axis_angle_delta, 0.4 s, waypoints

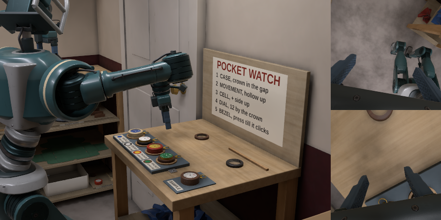R 486 -163 66, 12 -8 -99, -59 -81 0, 69. L 264 322 289, 0 0 -100, 0 -100 0, 110. Base. Camera -551 -1231 564, 67 69 -29, 72 -70 -1

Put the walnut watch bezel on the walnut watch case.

right position: 10.2 -9.4 -2.0; rotation: 0.54 0.72 -0.44 9.0
left position: 0.0 0.0 0.0
